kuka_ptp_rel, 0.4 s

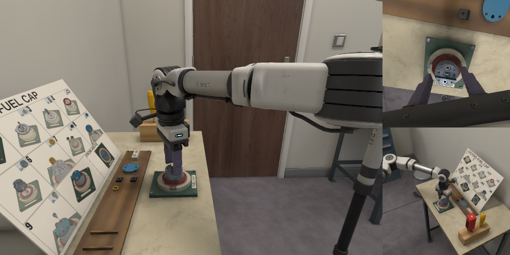R joints -51 101 94 97 80 85 -72, 766 30 65, -1 1 -100, 46 -89 -1, 57. Torso joints 622. Camera 681 565 385, 6 -93 -37, -100 -6 -1

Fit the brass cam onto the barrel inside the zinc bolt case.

PTP_REL {A1 5.81, A2 1.56, A3 1.38, A4 -13.90, A5 -2.38, A6 1.69, A7 -16.00}
GRIP(23.6)
